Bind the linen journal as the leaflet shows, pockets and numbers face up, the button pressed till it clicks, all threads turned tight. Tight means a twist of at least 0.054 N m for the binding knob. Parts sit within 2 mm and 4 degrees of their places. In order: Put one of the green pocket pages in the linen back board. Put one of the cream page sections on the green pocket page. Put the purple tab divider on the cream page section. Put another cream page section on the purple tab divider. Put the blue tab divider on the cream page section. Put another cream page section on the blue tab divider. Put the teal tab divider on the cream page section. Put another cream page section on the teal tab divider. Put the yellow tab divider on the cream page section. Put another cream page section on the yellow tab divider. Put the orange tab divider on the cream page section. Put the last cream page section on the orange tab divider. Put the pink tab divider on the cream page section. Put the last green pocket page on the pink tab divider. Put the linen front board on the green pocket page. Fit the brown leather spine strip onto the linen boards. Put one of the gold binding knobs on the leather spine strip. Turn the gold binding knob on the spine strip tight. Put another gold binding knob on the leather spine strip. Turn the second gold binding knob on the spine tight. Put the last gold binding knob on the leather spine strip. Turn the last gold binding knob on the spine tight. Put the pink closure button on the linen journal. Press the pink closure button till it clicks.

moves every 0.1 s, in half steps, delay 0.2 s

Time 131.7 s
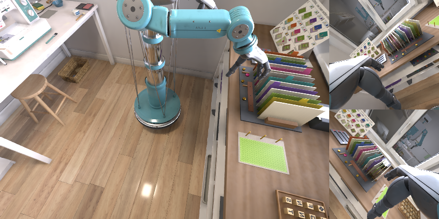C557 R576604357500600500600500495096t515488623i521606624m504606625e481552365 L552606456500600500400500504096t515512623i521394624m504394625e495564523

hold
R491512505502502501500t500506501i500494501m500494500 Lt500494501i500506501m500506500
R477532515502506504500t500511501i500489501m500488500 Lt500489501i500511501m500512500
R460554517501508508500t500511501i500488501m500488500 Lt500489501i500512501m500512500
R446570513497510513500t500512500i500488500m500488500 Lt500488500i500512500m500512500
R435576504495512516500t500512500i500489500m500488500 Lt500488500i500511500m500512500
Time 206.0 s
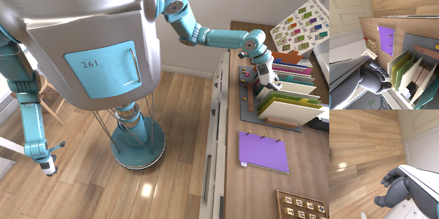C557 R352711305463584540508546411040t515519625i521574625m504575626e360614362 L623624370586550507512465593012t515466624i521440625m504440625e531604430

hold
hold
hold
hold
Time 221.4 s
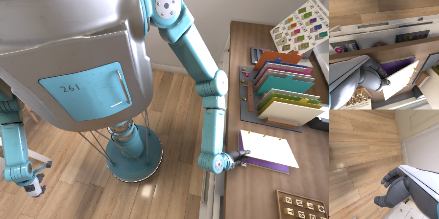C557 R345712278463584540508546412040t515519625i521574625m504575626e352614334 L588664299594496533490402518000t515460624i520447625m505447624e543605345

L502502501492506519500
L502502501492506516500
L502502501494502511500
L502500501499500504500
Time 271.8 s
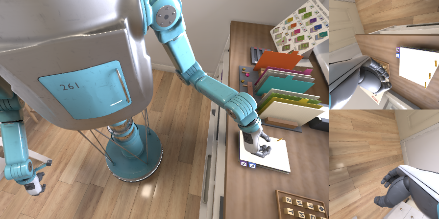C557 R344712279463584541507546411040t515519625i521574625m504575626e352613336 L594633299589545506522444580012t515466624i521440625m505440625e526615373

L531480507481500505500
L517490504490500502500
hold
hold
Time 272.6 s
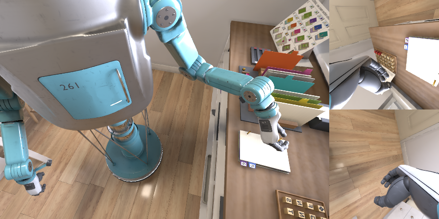C557 R344712279463584541507546412040t515519625i521574625m504575626e352613336 L604627302586551496526464589012t515466624i521440625m505440625e529613377

B467527539
B460532547
B458534551
B459534550
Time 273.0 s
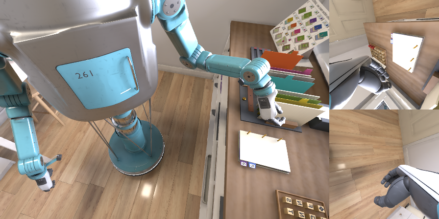C557 R356712285460584537516546413040t515519625i521574625m504575626e357613340 L612627332586551504517463591012t515466624i521440625m505440625e531613396

B464530544
B472523534
B483514522
B494505508
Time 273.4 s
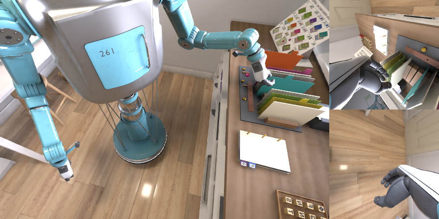C557 R374711296454584530528546416040t515519625i521574625m504575626e367613351 L621627380585551516504464593012t515466624i521440625m505440625e530613432

hold
hold
hold
hold
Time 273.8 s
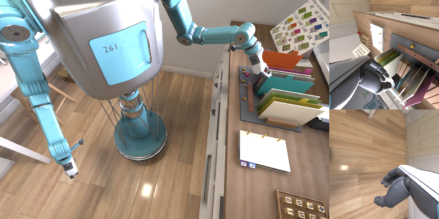C557 R376712297454584529530546417040t515519625i521574625m504575626e369613354 L621627387584551518501463593012t515466624i521440625m505440625e529613441

hold
hold
L516504503493500499500
L535508505484502500500
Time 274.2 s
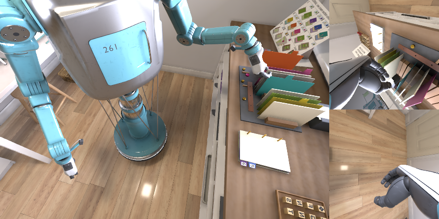C557 R376712297454584529530546417040t515519625i521574625m504575626e369613354 L621627387584551519501463593012t515466624i521440625m505440625e529613441

L550514505477502502500
L557520506473502501500
L549520506476502501500
L532518505482502500500
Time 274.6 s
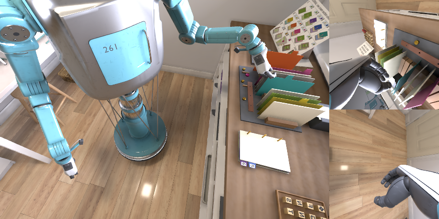C557 R376712297454584529530546417040t515519625i521574625m504575626e369613354 L631630388584553510503478598012t515466624i521440625m505440625e533611441

L516510503
hold
hold
hold
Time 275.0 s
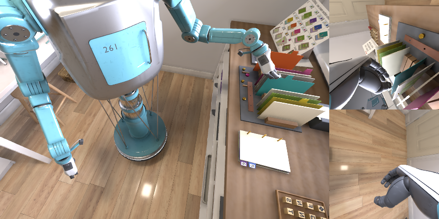C557 R376712297454584529530546417040t515519625i521574625m504575626e369613354 L635633389584554505503486599012t515466624i521440625m505440625e535609442

hold
hold
hold
L500500497
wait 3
L506518505496500502500
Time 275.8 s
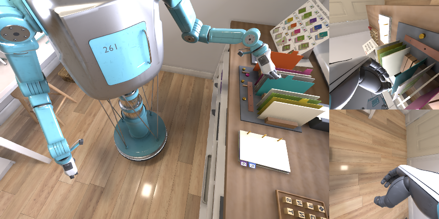C557 R376712297454584529530546417040t515519625i521574625m504575626e369613354 L635633388584554505504486599012t515466624i521440625m505440625e535610442

L511534509493500502500e499502494
L509538508
L504532501497500500500
L500528497
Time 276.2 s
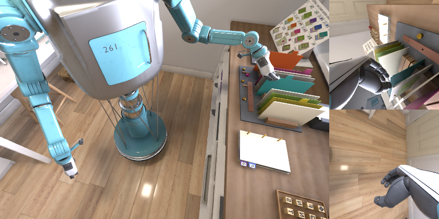C557 R376712297454584529530546417040t515519625i521574625m504575626e369613354 L637638389583555503504489599012t515466624i521440625m505440625e535610441

L498524499
L500514500
hold
hold
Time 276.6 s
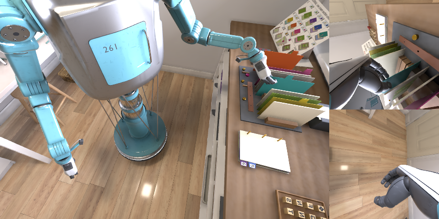C557 R376712297454584529530546417040t515519625i521574625m504575626e369613354 L637643389583555502504490599012t515466624i521440625m505440625e535610440

Lt500498500i500502500m499503500
Lt500496500i500505500m499505500
Lt500496500m500505500
Lt500496500i500505500m500505500
Lt500496500i500505500m500505500
Lt500496500i500505500m500504500
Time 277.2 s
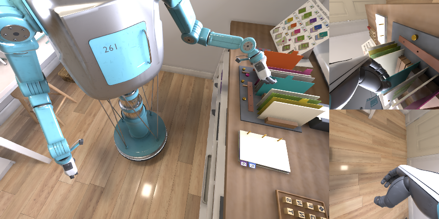C557 R376712297454584529530546417040t515519625i521574625m504575626e369613354 L637643389583555502504490599004t515463624i521444625m504445625e535610440

Lt500496499i499503499m500502499
Lt501486495i499508496m501504497
Lt503477489i498513493m501507495
Lt503476489i499514493m501508496
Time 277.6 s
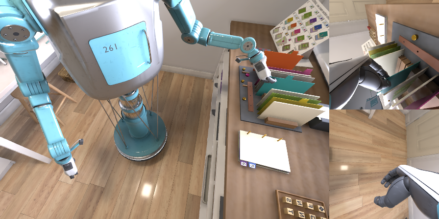C557 R376712297454584529530546417040t515519625i521574625m504575626e369613354 L637643389583555502504490599000t515462625i521448626m504447626e535610440

Lt503476489i499515493m500509496
hold
hold
L502486501498502499500
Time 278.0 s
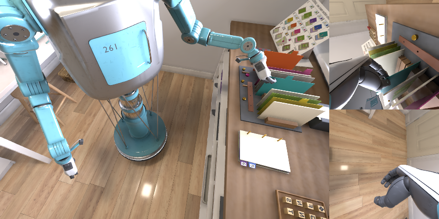C557 R376712297454584529530546417040t515519625i521574625m504575626e369613354 L637643389583555502504490599000t516460624i522449625m504448625e535610440

L500470503494508501500
L499466504490516502500
L501468506486522504500
L502454507485522503500
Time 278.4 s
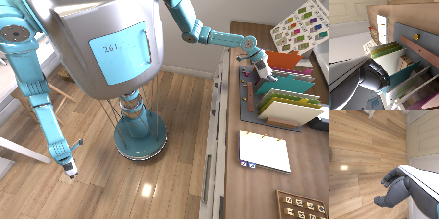C557 R376712297454584529530546417040t515519625i521574625m504575626e369613354 L637640389583555499507492599000t515460624i521449625m504448625e535609442

L502434504486520501500
L500414503492512501500
L500400500
L500396500
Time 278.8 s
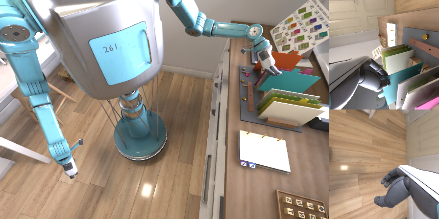C557 R376712297454584529530546417040t515519625i521574625m504575626e369613354 L637630389581556480522502597000t515459624i521448625m504448625e540604448

L500396500
L500396500
L496398502
L471418507e504484514
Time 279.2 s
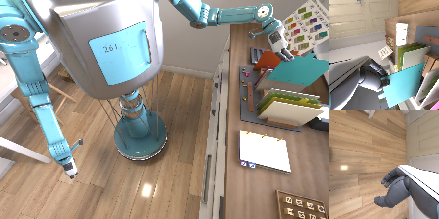C557 R376712297454584529530546417040t515519625i521574625m504575626e369613354 L637605389580556478524504597000t515459623i521448625m504448625e546594454

L440440516m501509495
L417462523
L404474525
L402482526
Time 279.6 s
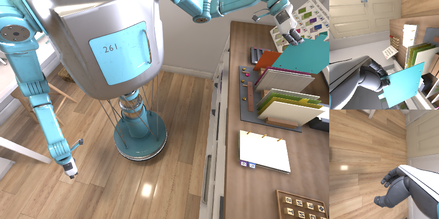C557 R376712297454584529530546417040t515519625i521574625m504575626e369613354 L628588392580556478524504597000t515459623i521448625m504448625e543594459

L407486525
L423490522
L442492514
L469496506
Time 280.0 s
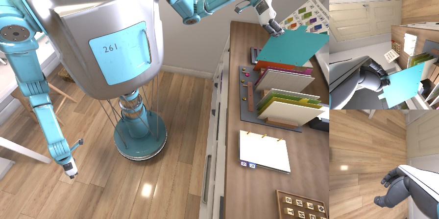C557 R376712297454584529530546416040t515519625i521574625m504575626e369613354 L609585397580556479523503597000t515459623i521448625m504448625e532598463

hold
hold
hold
L499500502 B501499499
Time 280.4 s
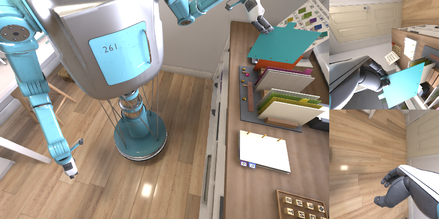C557 R376712297454584529530546417040t515519625i521574625m504575626e369613354 L602584398580556478524504597000t515459623i521448625m504448625e527599464

B506494493
B516485481
B527475468
B535467459
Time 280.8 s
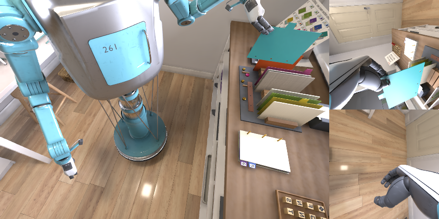C557 R374711296454584530529546416040t515519625i521574625m504575626e367613351 L601584394580556477525504597000t515459623i521448625m504448625e528599458

B539462453
B539461452
Lt502478490i498514494m501510495 B537464455
B531470461
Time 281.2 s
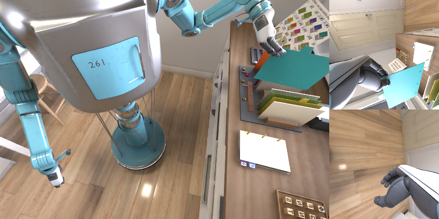C557 R361712286458584535519546413040t515519625i521574625m504575626e361613343 L598584357577556468536504593000t515459623i521448625m504448625e532599432

B523478471
Li501516493 B513488484
hold
hold
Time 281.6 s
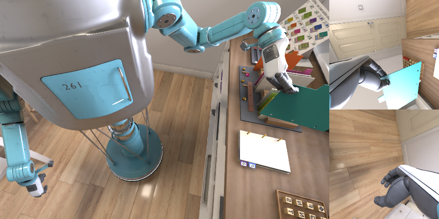C557 R344712277463584540508546412040t515519625i521574625m504575626e351613333 L588584317572556459548503588000t515459623i519448625m504449625e532599400

Lt502477489i493510494m501511493
hold
hold
Lt503478490i498514494
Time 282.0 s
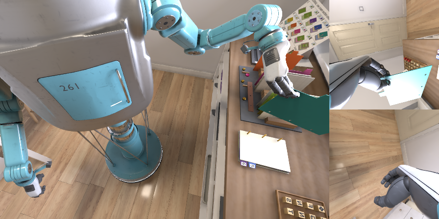C557 R345712277463584540508546412040t515519625i521574625m504575626e352613334 L588584318572556459548504588000t515460624i525450624m505447626e532599400

hold
hold
hold
L496516492508500496500
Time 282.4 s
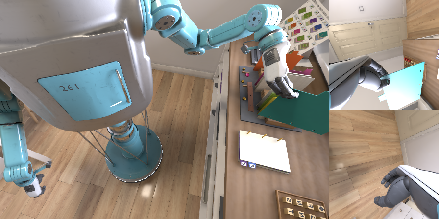C557 R344712277463584540508546412040t515519625i521574625m504575626e352613333 L588584317572556459548504588000t516458623i524448625m506448625e532599400

L491534482518500494500
L487548474526498490500
L486558470533498488500
L484564469533500488500
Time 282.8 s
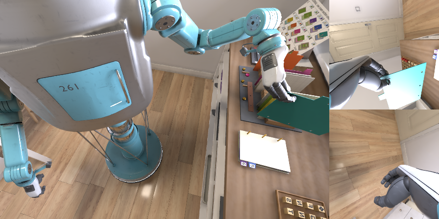C557 R344712277463584540508546412040t515519625i521574625m504575626e352613333 L587587316573557462548497588000t516459623i524448625m506448625e533599400

L484566466533500488500
L484566466536498488500t503478490
L485566467536498488500
L486566470533500488500e537492458
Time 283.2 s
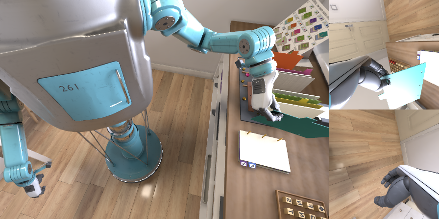C557 R344712277463584540508546412040t515519625i521574625m504575626e352613333 L584601309579557477545471584000t516459623i524448625m506448625e539596399

L486566470533500488500
L486566470534500489500
L487568471534500489500
L487570471534500489500
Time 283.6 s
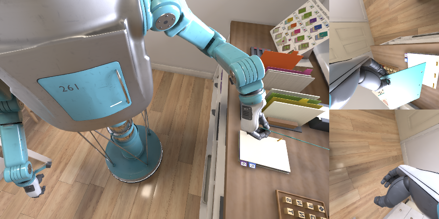C557 R344712277463584540508546412040t515519625i521574625m504575626e352613333 L582615303584553493540446574000t516459623i524448625m506448625e547593390

L487570471533498488500e495534427
L487570471533500488500t504478490i496515493e483540426
L487572474534500489500
L491572477536500488500
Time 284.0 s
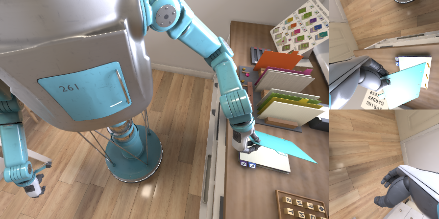C557 R344712277463584540508546412040t515519625i521574625m504575626e352613334 L579632297589544509533423555000t516459623i524448625m506448625e550599371

L492572478536500488500
L492572481533500488500
L495570483532500490500
L499558489526500490500t505476489i493512494m498512493
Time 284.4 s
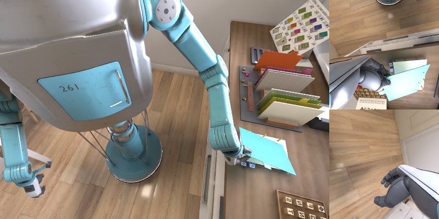C557 R344712277463584540508546412040t515519625i521574625m504575626e352613334 L578647292593532519525409533000t517460624i527451624m507447625e544605356

L499542494518500494500
L500522497510500498500
Lm502510494
hold
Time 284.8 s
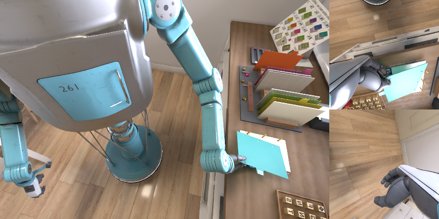C557 R344712277463584540508546412040t515519625i521574625m504575626e352613333 L578657290594523524519403517000t517460624i527450624m503448625e540607348

Li493514493m503509495
hold
hold
L502500501
